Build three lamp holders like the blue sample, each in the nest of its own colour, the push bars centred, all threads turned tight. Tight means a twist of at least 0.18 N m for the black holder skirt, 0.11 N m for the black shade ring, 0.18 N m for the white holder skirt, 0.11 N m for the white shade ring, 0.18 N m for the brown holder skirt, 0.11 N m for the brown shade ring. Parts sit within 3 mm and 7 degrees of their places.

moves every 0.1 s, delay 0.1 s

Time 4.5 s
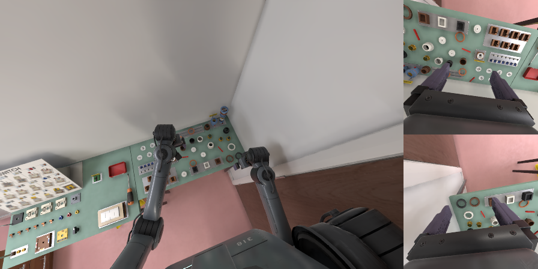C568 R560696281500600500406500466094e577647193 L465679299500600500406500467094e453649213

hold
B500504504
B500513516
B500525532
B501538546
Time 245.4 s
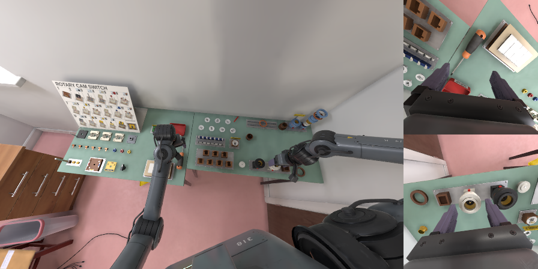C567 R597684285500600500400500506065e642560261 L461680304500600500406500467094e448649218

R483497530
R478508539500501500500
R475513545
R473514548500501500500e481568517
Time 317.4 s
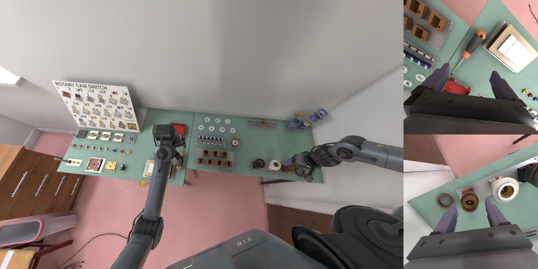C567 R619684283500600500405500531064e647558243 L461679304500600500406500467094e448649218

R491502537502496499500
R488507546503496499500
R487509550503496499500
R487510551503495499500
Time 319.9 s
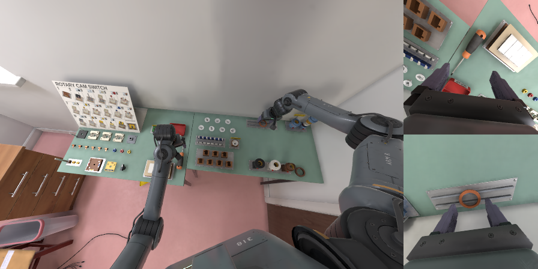C567 R603700359501599517400500508064e623591288 L463677305500600500405500468094e450646219

R500508500
R500503500
hold
hold
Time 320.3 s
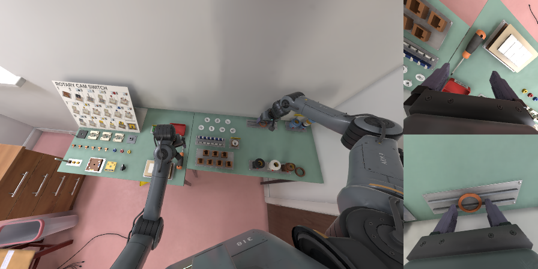C567 R600705358501599517400500507064e619595288 L461680304500600500406500467094e448649218

R499500500501500501479
hold
R501500499500500500500
hold
hold
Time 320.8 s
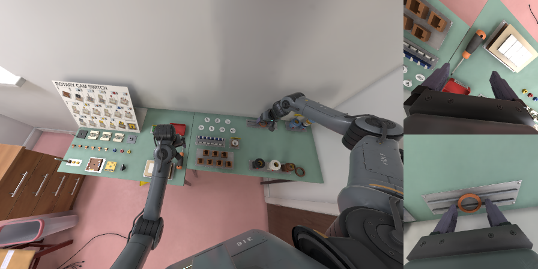C567 R600705358501598518400499507063e620595288 L461680304500600500406500467094e448649218

hold
hold
hold
hold
R500500500500500500490
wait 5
R500491496500497500500
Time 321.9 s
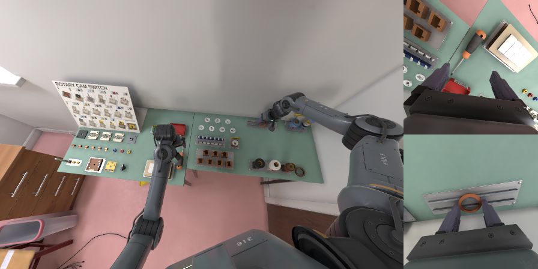C567 R600705358501598518400499507050e620595288 L461680304500600500406500467094e448649218

R501483490499492500500
R505483480498484500500
R506486469497476500500
R508487457497468499500
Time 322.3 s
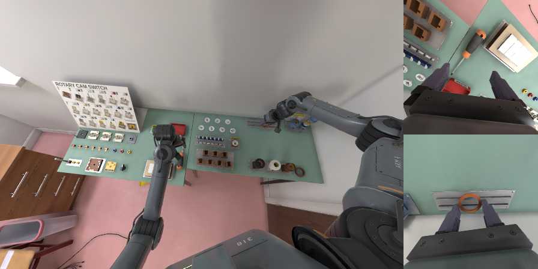C567 R605696350497599515401500484050e630586282 L463677305500600500405500468094e450646219

R510487450497462499500
R511486448496460498500
R510486448496460497500
R510486448497460497500
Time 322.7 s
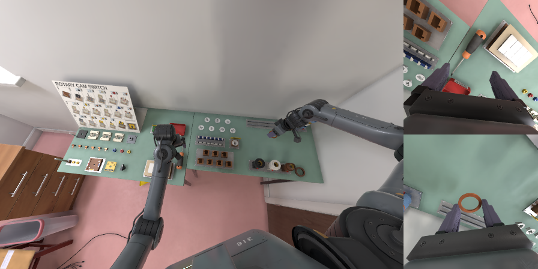C567 R606692327494600507428501431050e638579269 L461680304500600500406500467094e448649218

R511486448497461497500
R512486448497460497500
R512486449498460496500
R512486449499460496500e512478465
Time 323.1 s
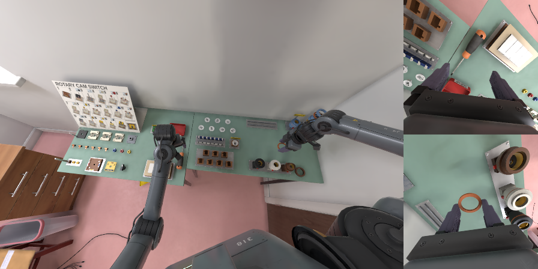C567 R611686304497600501480500402050e645569255 L461680304500600500406500467094e448649218

R511486450500461496500
R510488455500464497500
R509493461500469497500
R506504474501479498500
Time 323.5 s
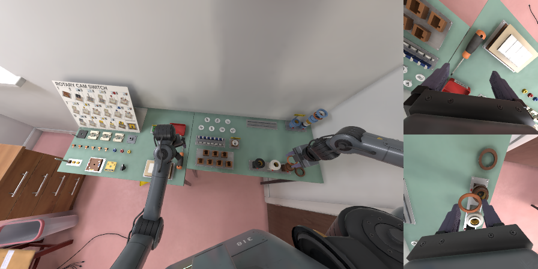C567 R616681284502600501534500406050e648559241 L461680304500600500406500467094e448649218

R503514486501488499500
R501511495
R501504499
hold
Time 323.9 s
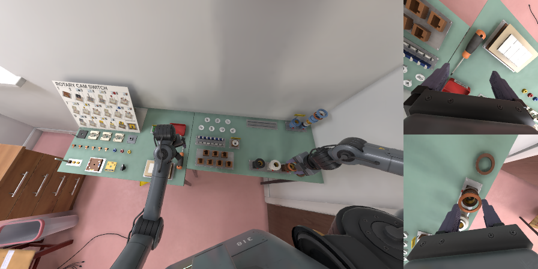C567 R617685280503600502544501410050e648559241 L461680304500600500406500467094e448649218

R500500500
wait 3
R500503500
R499506501499499500500
R499505501
